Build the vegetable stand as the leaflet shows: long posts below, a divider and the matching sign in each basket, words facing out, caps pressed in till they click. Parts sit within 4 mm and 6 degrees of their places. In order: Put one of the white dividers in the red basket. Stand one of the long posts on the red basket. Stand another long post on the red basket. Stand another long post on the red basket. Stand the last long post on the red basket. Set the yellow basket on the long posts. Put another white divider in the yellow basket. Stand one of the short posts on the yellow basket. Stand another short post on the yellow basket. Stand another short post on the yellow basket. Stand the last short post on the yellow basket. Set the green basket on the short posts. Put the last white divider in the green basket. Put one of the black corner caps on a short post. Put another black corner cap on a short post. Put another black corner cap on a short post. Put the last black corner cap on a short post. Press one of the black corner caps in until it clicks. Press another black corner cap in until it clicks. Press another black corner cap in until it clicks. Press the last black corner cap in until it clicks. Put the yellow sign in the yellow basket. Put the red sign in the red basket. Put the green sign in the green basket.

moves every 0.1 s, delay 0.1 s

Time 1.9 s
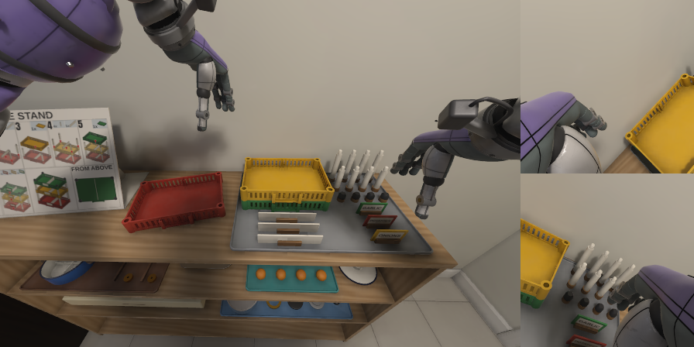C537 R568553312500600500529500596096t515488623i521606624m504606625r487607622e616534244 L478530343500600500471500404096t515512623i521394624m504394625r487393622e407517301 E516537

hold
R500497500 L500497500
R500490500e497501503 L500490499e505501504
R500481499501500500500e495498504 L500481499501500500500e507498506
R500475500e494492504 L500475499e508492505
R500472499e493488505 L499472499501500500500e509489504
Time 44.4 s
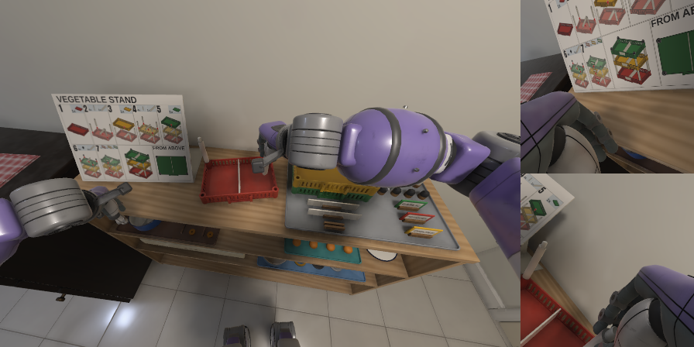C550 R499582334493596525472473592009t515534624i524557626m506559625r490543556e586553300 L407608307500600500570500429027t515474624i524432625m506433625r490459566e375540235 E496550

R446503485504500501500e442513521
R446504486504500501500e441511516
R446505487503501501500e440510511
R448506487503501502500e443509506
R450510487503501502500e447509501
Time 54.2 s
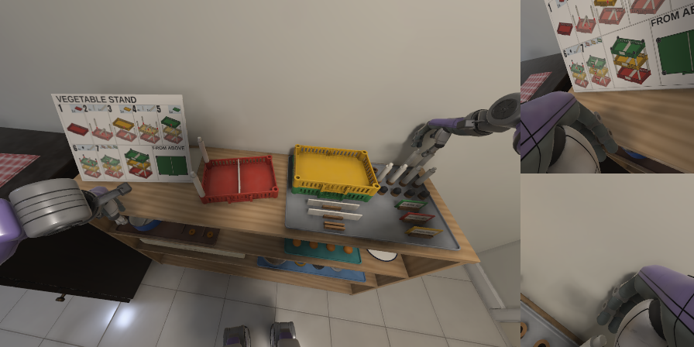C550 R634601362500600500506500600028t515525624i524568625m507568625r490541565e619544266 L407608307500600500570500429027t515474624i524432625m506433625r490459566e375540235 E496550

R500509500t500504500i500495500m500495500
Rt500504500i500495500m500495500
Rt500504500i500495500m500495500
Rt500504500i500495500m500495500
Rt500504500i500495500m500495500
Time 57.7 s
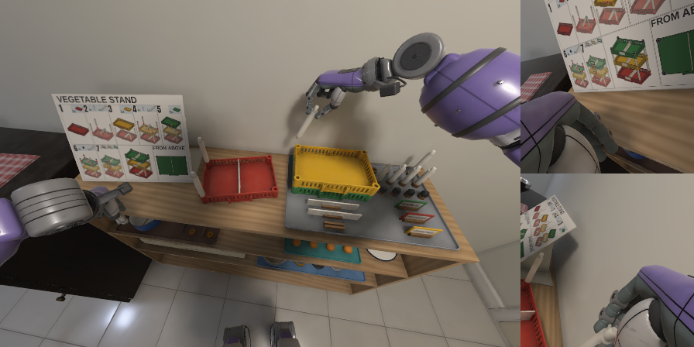C550 R530568368471594516422467553009t515534624i524558625m506557625r490543556e603548289 L407608307500600500570500429027t515474624i524432625m506433625r490459566e375540235 E496550

R468528514504490502500
R478535509503493501500m500495498
R486538505502495501500
R492537503501496501500
R496534502
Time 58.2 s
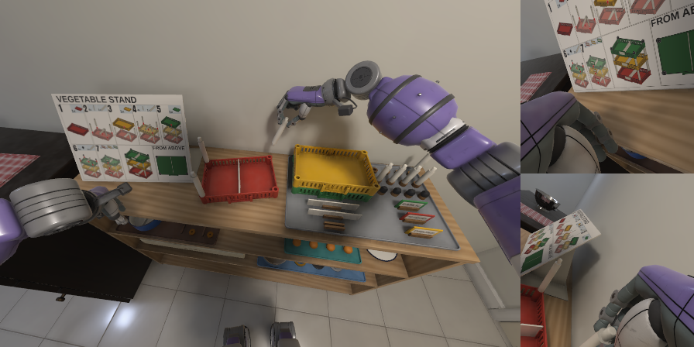C550 R519583372467593516417463541008t514534624i524559625m506555624r490543556e593558294 L407608307500600500570500429027t515474624i524432625m506433625r490459566e375540235 E496550

R499528501501499500500
R500522500
R500512500
hold
Rt504516495i498489496m500497498
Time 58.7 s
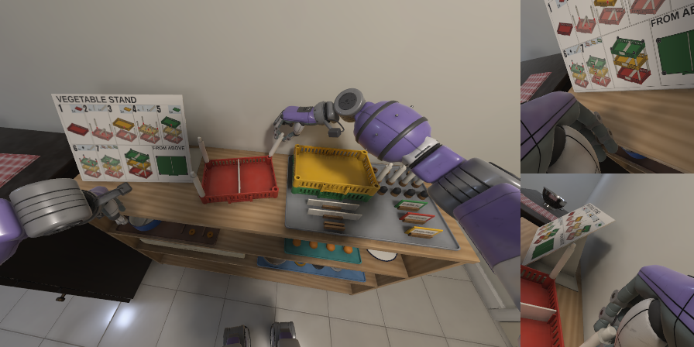C550 R518595372466593516416462539008t514534624i524559625m506555624r490543556e591562293 L407608307500600500570500429027t515474624i524432625m506433625r490459566e375540235 E496550

hold
hold
R501500502501500502500t503510497i498491497m500499500
R501499503503500504500
hold
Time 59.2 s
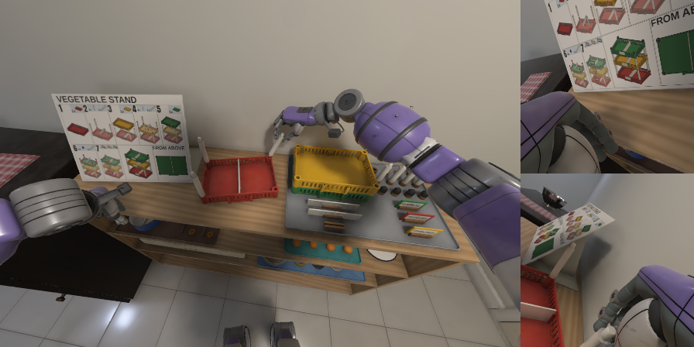C550 R519595373465592517417461539009t514534624i525559626m506556624r490543556e591563292 L407608307500600500570500429027t515474624i524432625m506433625r490459566e375540235 E496550

R500499502
R500500501
hold
hold
R500502500
R500504501499500500500
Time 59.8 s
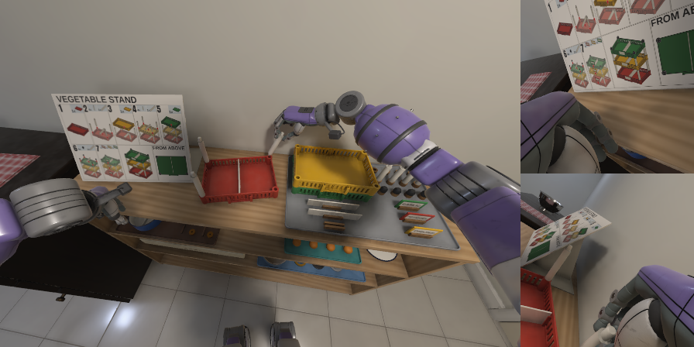C550 R519594374463591519417459538009t514534624i525559626m506556625r490543556e590564292 L407608307500600500570500429027t515474624i524432625m506433625r490459566e375540235 E496550

R500505501
R500504500
hold
R501501499
R502501499
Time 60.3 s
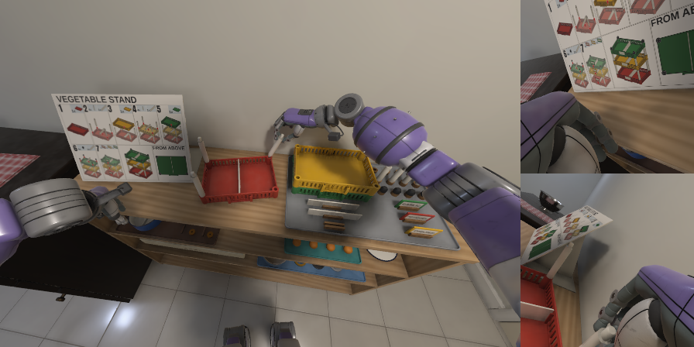C550 R519596374463591518417459539009t514534624i525559626m506556625r490543556e590564292 L407608307500600500570500429027t515474624i524432625m506433625r490459566e375540235 E496550

hold
R502500500t504510497i497490496
R501500500
R499500501499500498500
R495500502498500496500
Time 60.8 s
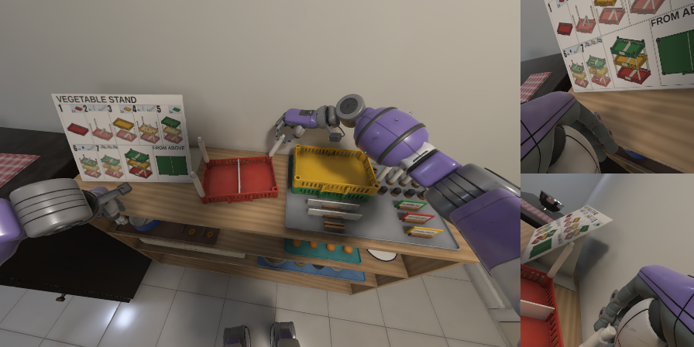C550 R519597374464592518417460539009t515533624i524559625m506555624r490543556e590564292 L407608307500600500570500429027t515474624i524432625m506433625r490459566e375540235 E496550

R494499503497500494500
R494499502497500494500e495488510
R494499503497500494500
R494499503498500495500
R494500503498500495500t502511497m500501500
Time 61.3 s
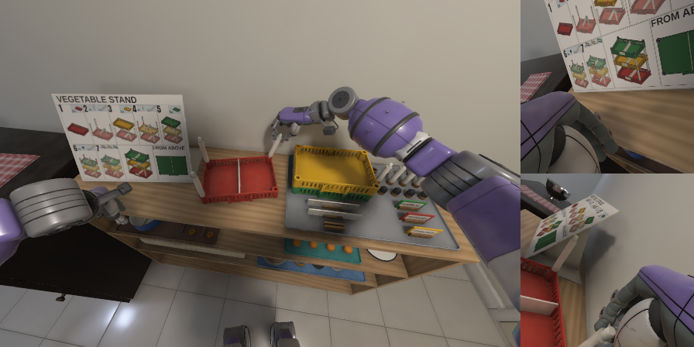C550 R517597375473595513414470540009t516533624i524559626m506555624r490543556e586559297 L407608307500600500570500429027t515474624i524432625m506433625r490459566e375540235 E496550

R494499503498500495500
R494500503497500494500
R493500502497500494500
R494501502498500495500
R494500503498500495500
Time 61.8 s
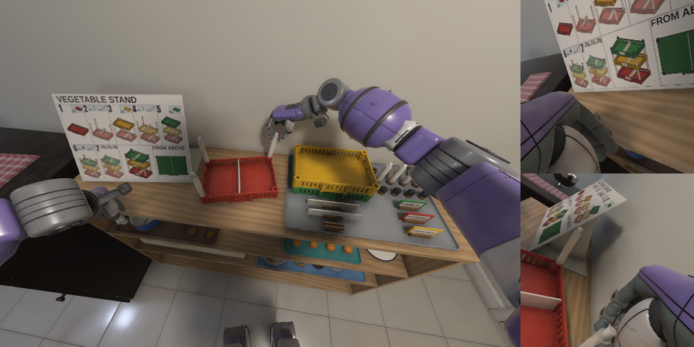C550 R514597376482598509411480541010t515533624i523559625m506556624r490543556e582556301 L407608307500600500570500429027t515474624i524432625m506433625r490459566e375540235 E496550

R494501503498500495500
R494501503498500495500
R494502502498500496500
R495502503498500496500
R496503502498500496500
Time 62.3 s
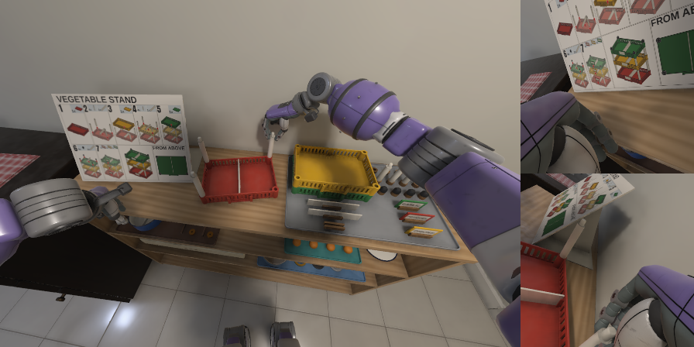C550 R511598377490599505410489542010t515533624i523559625m506557624r490543556e576554305 L407608307500600500570500429027t515474624i524432625m506433625r490459566e375540235 E496550

hold
R499500500
hold
hold
R500501501t501506498i499494498
Rt500501500i500499500
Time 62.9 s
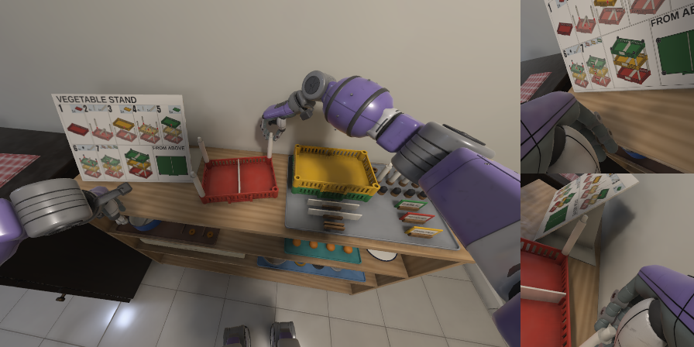C550 R510598378493600503410493542010t515533624i523559625m506557624r490543556e574553305 L407608307500600500570500429027t515474624i524432625m506433625r490459566e375540235 E496550

Rt500499500i500501500m500501500
Rt500498500i500501500m500502500
Rt500498500i500502500m500503500
Rt500497500i500502500m500503500
Rt500493500i500507499m500509500r500499503
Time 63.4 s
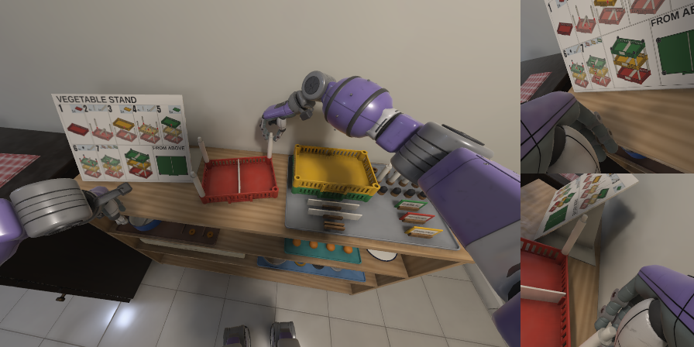C550 R510598378493600503410492542016t515530624i524562626m506559624r490543556e574553305 L407608307500600500570500429027t515474624i524432625m506433625r490459566e375540235 E496550

R500498500t500490500i500511500m500513501r500499505
R500490499i500509500r500499505
R501480499r500499505
R505474497500501500500m500502500r500499504
R511475492500503500500r500498504
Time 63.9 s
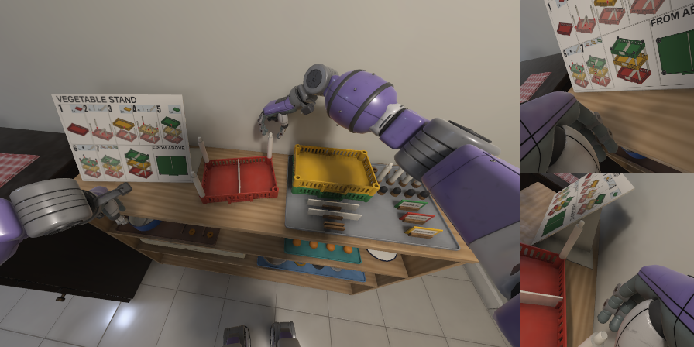C550 R511591377493600504410492543037t514521624i524573626m506572625r490541563e576550306 L407608307500600500570500429027t515474624i524432625m506433625r490459566e375540235 E496550

R524483483500507500500
R535491475499510500500e545495478
R542497471499511500500
R543498471499511500500
R543500470498512499500
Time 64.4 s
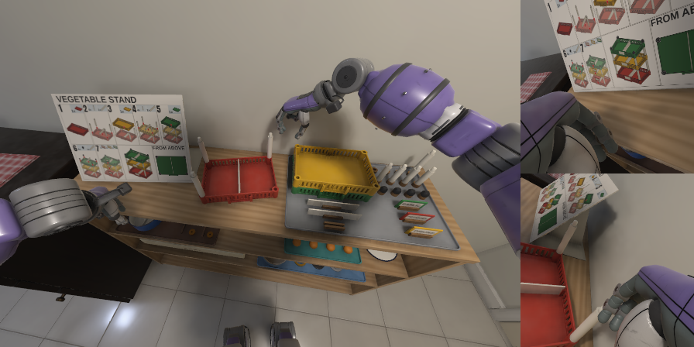C550 R529586365494600504418493557037t514520624i524573626m506573625r490540566e598548293 L407608307500600500570500429027t515474624i524432625m506433625r490459566e375540235 E496550

R543501470498512499500
R544501471499512500500
R546501472499512500500
R546501475499512500500
R547501478498512499500
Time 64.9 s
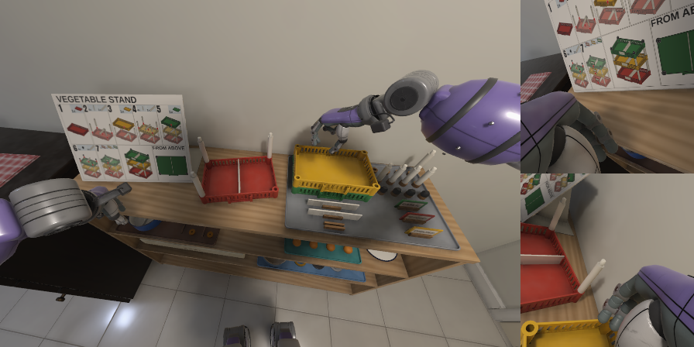C550 R553587350496600504434494574037t514520624i524573626m506573625r490540566e616543272 L407608307500600500570500429027t515474624i524432625m506433625r490459566e375540235 E496550

R549501482498513499500
R551501486499513500500
R551501491499512500500
R553501494499513499500
R553501499499513499500
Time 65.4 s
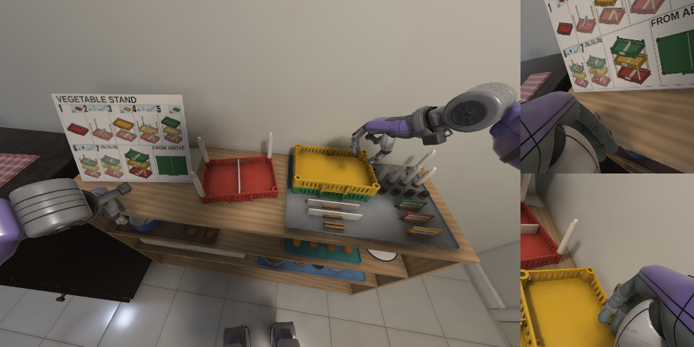C550 R580587343497600503453496588037t514520624i524573626m506573625r490540566e624535253 L407608307500600500570500429027t515474624i524432625m506433625r490459566e375540235 E496550

R552501503499512500500
R551501508499512500500
R553501511499512499500
R551500514499512499500
R550500516499511499500
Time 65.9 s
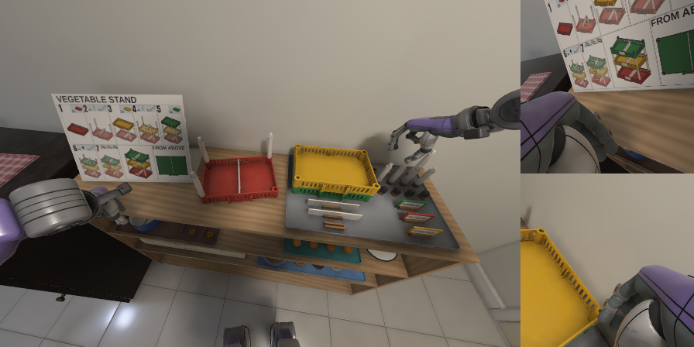C550 R610587348498600501476498597037t514520624i524573626m506573625r490540566e625533250 L407608307500600500570500429027t515474624i524432625m506433625r490459566e375540235 E496550

R548501518500511499500
R550501518500511499500
R549502518500511499500e494507519
R548504517499512499500e492508523
R544506517499511499500e490507525
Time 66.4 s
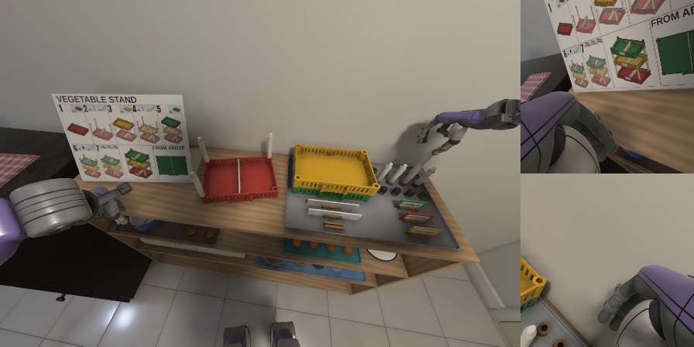C550 R634588356499600501494499600037t514520624i524573626m506573625r490540566e622537260 L407608308500600500570500429027t515474624i524432625m506433625r490459566e375540235 E496550

R537510514499510499500
R524512510500508498500
R512514505500505498500
R505510502500503499500
hold
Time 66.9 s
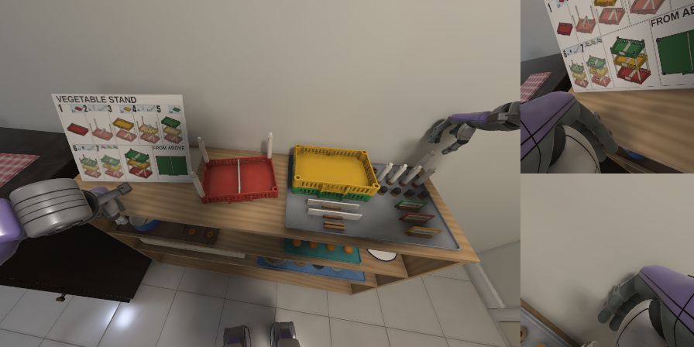C550 R645594360500600500506500600037t514520624i524573626m506573625r490540566e619540268 L407608307500600500570500429027t515474624i524432625m506433625r490459566e375540235 E496550

hold
hold
R500508500t501505500i500494500m500495500
R500517500
R500522500t500505500i500494500m500495500
R500521500t500504500i500494500m500495500
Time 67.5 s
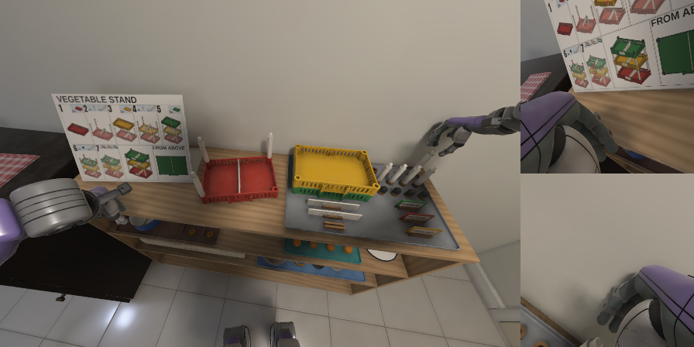C550 R645599360500600500506500600028t515525624i524568626m506568625r490540566e618542268 L407608307500600500570500429027t515474624i524432625m506433625r490459566e375540235 E496550

R500515501t500504500i500494500m500495500
R500509501t500504500i500494500m500495500
Rt500504500i500494500m500495500
Rt500504500i500494500m500495500
Rt500504500i500493500m500495500
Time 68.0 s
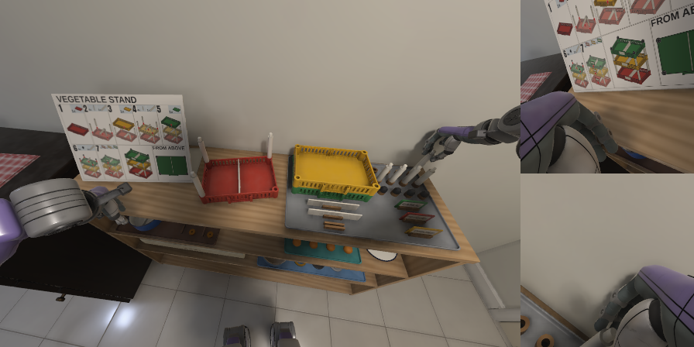C550 R646604360500600500506500600015t515530624i524559626m506561625r490540566e617544269 L407608307500600500570500429027t515474624i524432625m506433625r490459566e375540235 E496550

Rt500499500i500498499m500495500
Rt500501500i499497499m500499500
Rt501509497i499495498m500498498
Rt501516496i498493498m500496498r500500497
R500496500t502518495i498492497m500494497
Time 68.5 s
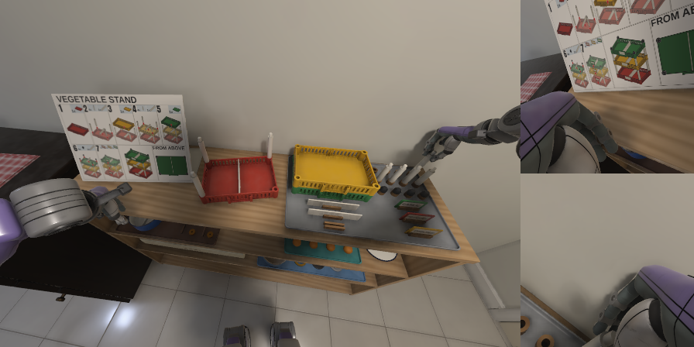C550 R646604360500600500506500600011t515531624i524556626m506558625r490540566e617544269 L407608307500600500570500429027t515474624i524432625m506433625r490459566e375540235 E496550

R500491499t502516495i498491497r500500497
R500485499i498490496m499492496r500500497
R500481500
R499477500500499500500r500500497
R496474500
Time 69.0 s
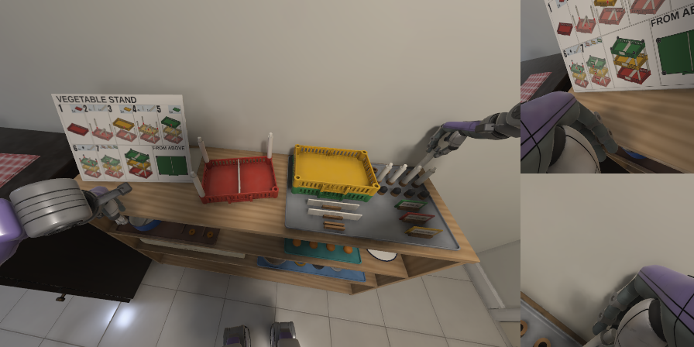C550 R645598360500600500506500600009t515532624i524555626m506557625r490540561e619541268 L407608307500600500570500429027t515474624i524432625m506433625r490459566e375540235 E496550

R488471497501495501500t502516495i498491497m500494497r500501497
R477469495502491502500
R465471493503487503500
R456476492503484503500t502517495m500493497r500501499
R451483491503482504500i497490496r500501499
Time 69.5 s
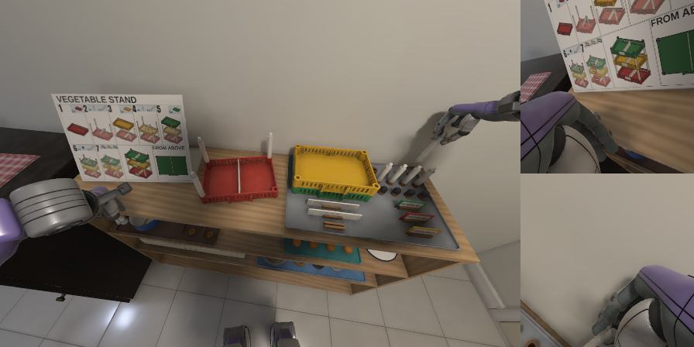C550 R634583358497600503491497600009t515532624i525555626m506557625r490541557e622536260 L407608307500600500570500429027t515474624i524432625m506433625r490459566e375540235 E496550

R450488490503481504500
R450490490503481504500t502517494r500501499
R450491490503481504500
R449492491504481505500
R449492491504481505500
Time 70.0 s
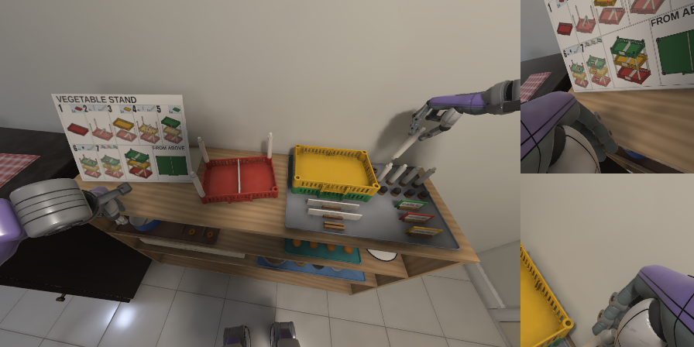C550 R607576353490599507459489591009t515532624i524555626m507557625r490543556e624534255 L407608307500600500570500429027t515474624i524432625m506433625r490459566e375540235 E496550

R449492491503481504500
R449491491503481504500
R450492491503482504500e498500507
R450492491503482504500
R450491491504481504500
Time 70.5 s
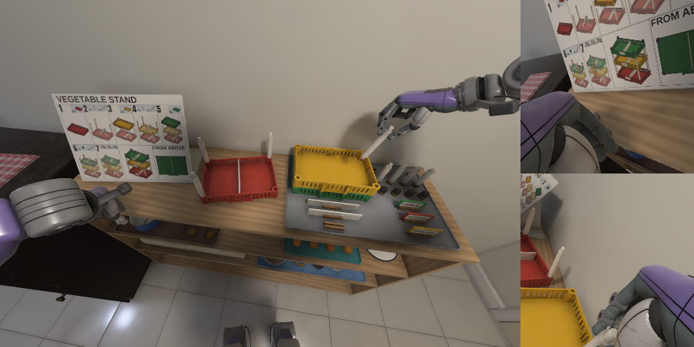C550 R580572348481598508432480571009t515532624i524555626m507557625r490543556e623535258 L407608307500600500570500429027t515474624i524432625m506433625r490459566e375540235 E496550

R451492491504481504500
R450492491503481504500
R449492491503481504500
R449493491504481504500
R451495491504482504500
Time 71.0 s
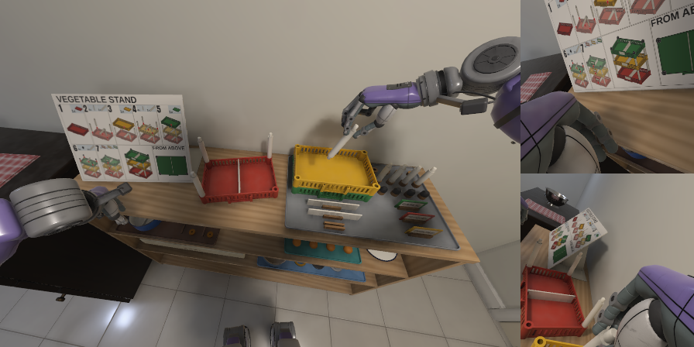C550 R553567344472596507414472542009t515532624i524555626m507557625r490543556e619540268 L407608307500600500570500429027t515474624i524432625m506433625r490459566e375540235 E496550

R452501491503482504500t503517494
R454508492503482504500e483512525
R460519494503484503500
R466529495503486503500
R476536496502490502500
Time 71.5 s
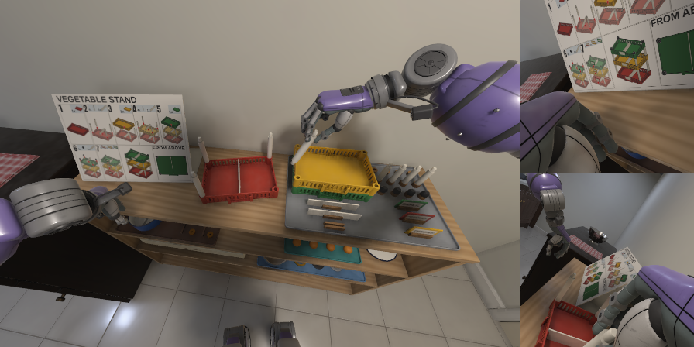C550 R527574339464593502407464509009t515532624i524556626m507557625r490543556e610548280 L407608307500600500570500429027t515474624i524432625m506433625r490459566e375540235 E496550

R486537497501493502500
R493537498501496501500
R496533499501497500500
R498529500
R499522500500499500500e498506500
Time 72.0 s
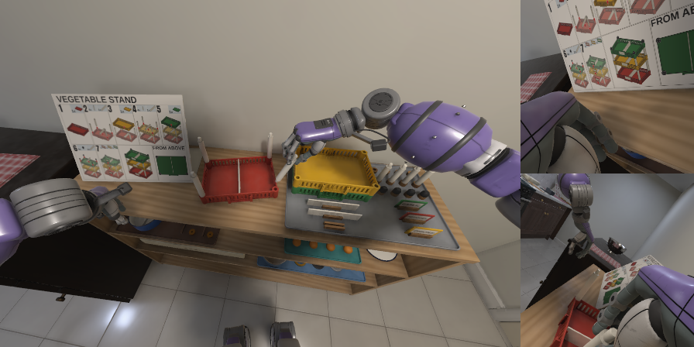C550 R523591338462593500407462501009t515532624i524556626m507557625r490543556e605557282 L407608307500600500570500429027t515474624i524432625m506433625r490459566e375540235 E496550

R501513500
hold
hold
hold
hold
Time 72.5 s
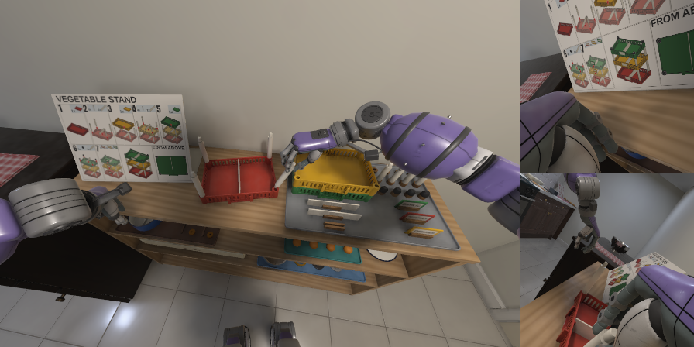C550 R523595338462593500407462500009t515532624i524556626m507557625r490543556e605557282 L407608307500600500570500429027t515474624i524432625m506433625r490459566e375540235 E496550

R499501501499500500500
R498503501498499500500
R498504501
R499503500
R501503500
hold
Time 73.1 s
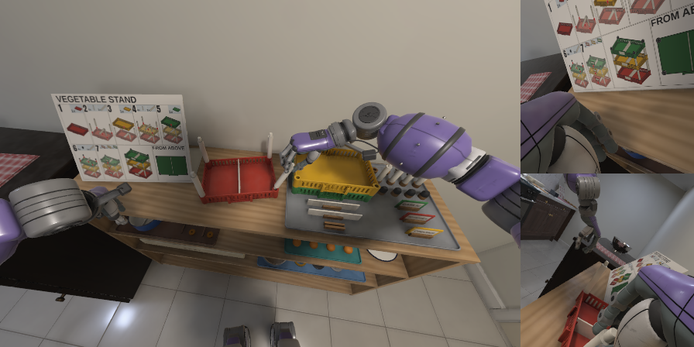C550 R522596338462593498407462500009t515532624i524556626m507557625r490543556e604558282 L407608307500600500570500429027t515474624i524432625m506433625r490459566e375540235 E496550

R502501500
R502500500
R502500500
R501501500500500499500
R498500500500500497500
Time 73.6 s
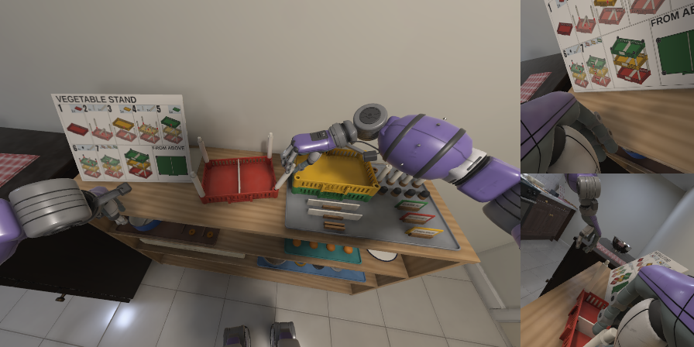C550 R523597338462593498407462500009t515532624i524556626m507557625r490543556e605558282 L407608307500600500570500429027t515474624i524432625m506433625r490459566e375540235 E496550

R495499500500500495500
R493499500500500493500
R493500500500500493500
R494499500500500494500
R494500500500500494500
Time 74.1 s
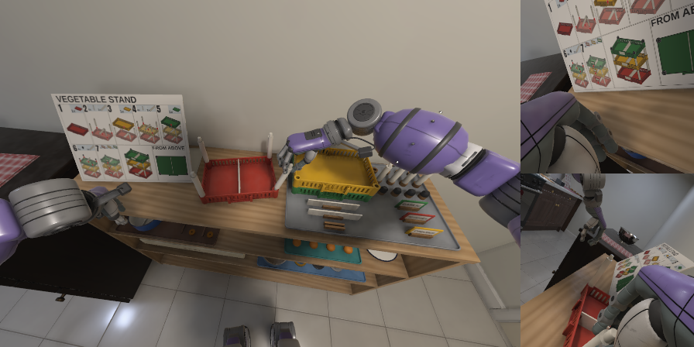C550 R521597338472596498404472500009t515532624i524556626m507557625r490543556e603556285 L407608307500600500570500429027t515474624i524432625m506433625r490459566e375540235 E496550

R493500500500500494500
R492500500500500494500
R493500500500500494500
R494500500500500494500t504517495m499492496
R494501500500500494500
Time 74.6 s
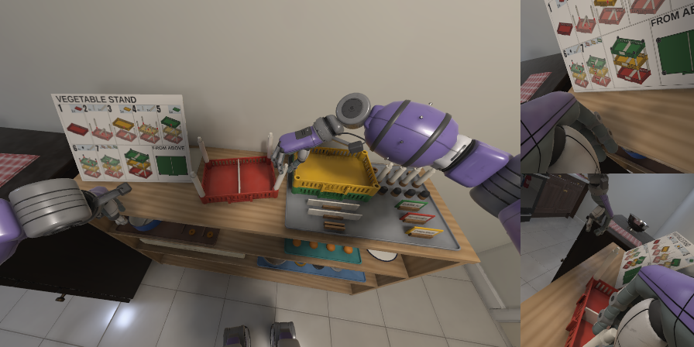C550 R518597338482598498402482500009t515532624i524556626m507557625r490543556e600554289 L407608307500600500570500429027t515474624i524432625m506433625r490459566e375540235 E496550

R494501500500500495500
R493501500500500495500
R493502500501500494500
R494502500501500495500
R494503500500500495500t502518494i497489496m500494497
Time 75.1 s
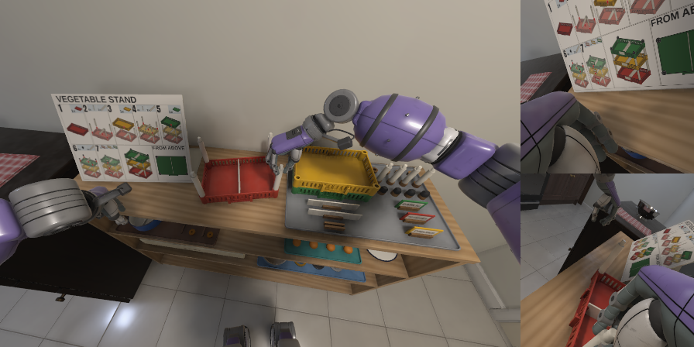C550 R515598338493600498400493500009t516532624i524556626m506556625r490543556e596553293 L407608307500600500570500429027t515474624i524432625m506433625r490459566e375540235 E496550

R496502500
hold
hold
Rt501512496i498492497m500495498 Li500499500m500499500
R500501500t500504499i500498499m500499499 L500501500
R499501500500500499500t500499500i500501500m500501500
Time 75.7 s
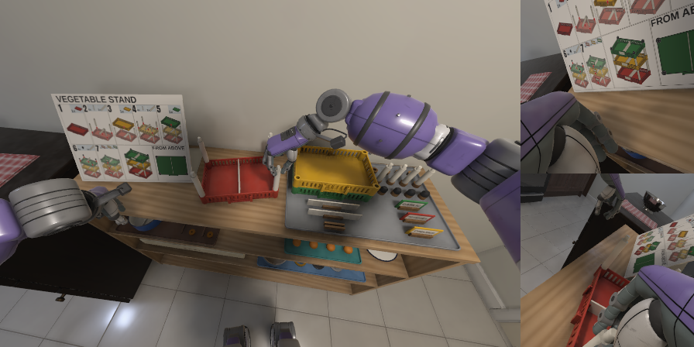C550 R513599338496600498400496500010t516532624i524556626m506557625r490543556e595553294 L407608307500600500570500429027t515474624i524432625m506433625r490459566e375540235 E496550

Rt500499500i500502500m500501500
Rt500498500i499502500m500502500
Rt500498500i500502500m500502500
Rt500494500i500508500m500507500r500499502
R500499500t500493500i500510499m500509500r500499505 L500498501
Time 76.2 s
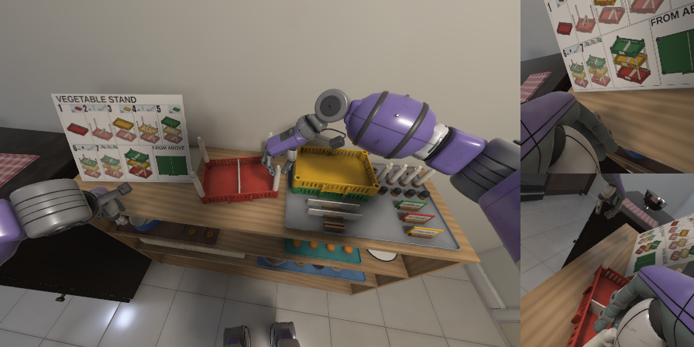C550 R513599338497600498400497500016t516529624i524559626m506560625r490543556e594552294 L407608307500600500570500429028t515474624i524432625m506432625r490459566e375540235 E496550

R500492500t500496500r500499505 L498490505
R501485500t499500500r500499506e502490501 L496480510
R503481501i500501500r500499505 L498469515500501500500
R506482502501501500500r500499504 L503461519500502501500
R511484503501501500500 L515460521499504501500
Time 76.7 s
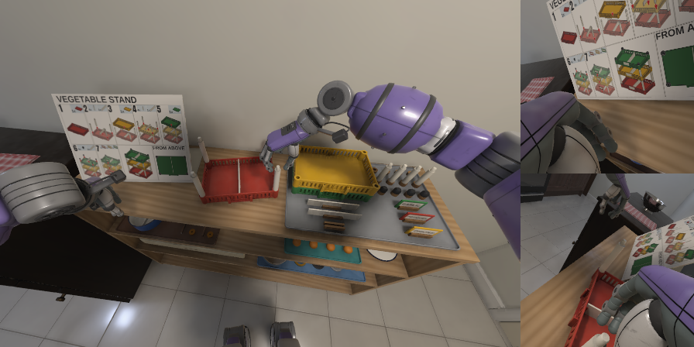C550 R514593339497600498400497500029t515525624i524569625m506568625r490541564e596549295 L406599312500600500569500428028t515474624i524431625m506432625r490459566e375539238 E496550

R516484505502501500500r500500501 L528461522499506502500
R523489507503501500500 L540472520499507502500
R531494509504501499500 L548481518500508502500
R536497510505502499500 L553490515500509503500e524520552
R536498510505502499500 L555497511499510503500e528515550
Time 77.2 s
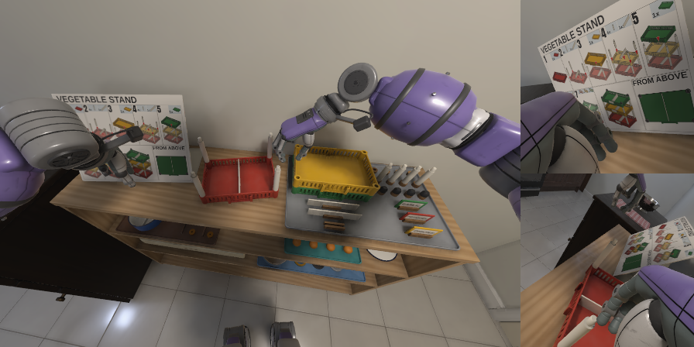C550 R526587342498600504400498502028t515525624i524569625m506568625r490540566e603546289 L424583322497600500560502420028t515474624i524431625m506432625r490459566e383549260 E496550

R537500510505502499500 L557500506499510503500e529506548
R537499511505502499500 L557501502499510503500e529495545
R537500511505502499500 L556502498499510502500e530486543
R537500511505502499500 L554502496499510502500e532482541
R537501510505502499500 L552502496499510503500e534478538
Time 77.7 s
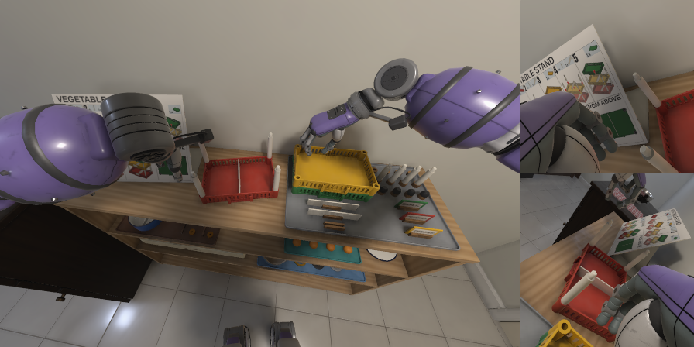C550 R546587348500599513400499506028t515525624i524569625m506568625r490540566e610544281 L454583324491600499545503411028t515474624i524431625m506432625r490459566e399546284 E496550

R537500510505502499500 L551502499499511503500e537474535
R537500511505502499500 L552502505499511502500e541470533
R536501511505502499500 L553503511499511502500e546469530
R536500511505502499500 L554502514499510502500e549467526
R537500511505502499500 L555501514499511502500e553467521
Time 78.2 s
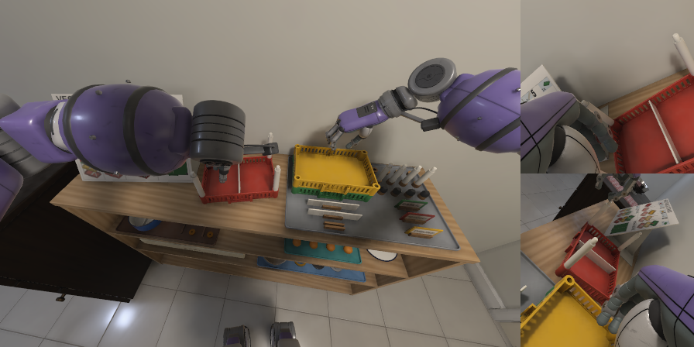C550 R567586355502597523400499510028t515525624i524569625m506568625r490540566e614542276 L485584327484599500524504403028t515474624i524431625m506432625r490459566e423531301 E496550

R537503510505502499500 L555503513499511502500e551480515
R535504510505502499500 L554502513499511502500e549494511
R535506510505502499500 L555503514499511503500e549501508
R533510509504502499500 L554504514499511503500e549504505
R531512509505502499500 L554505514500511502500e546512501
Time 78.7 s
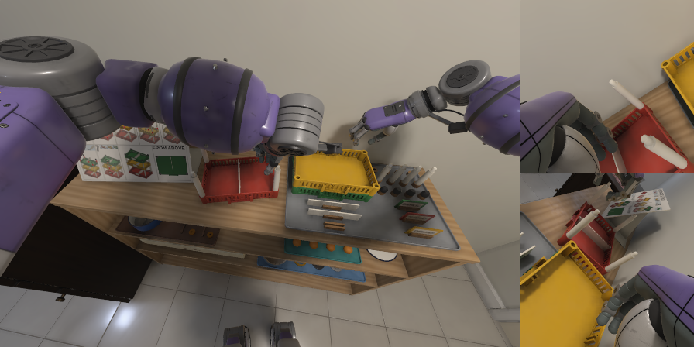C550 R584589360504595531401500513028t515525624i524569625m506568625r490540566e616543273 L510586333479598501507502400028t515474624i524431625m506432625r490459566e450526307 E496550

R528516508504501499500 L552510513500511502500e542527499
R521519506503501499500 L546518511499510502500e538537496
R514522505503501499500 L540525510499509501500e534538493
R509521503 L529529508500507501500e525537490
R506521501 L519533505500505501500e517537490
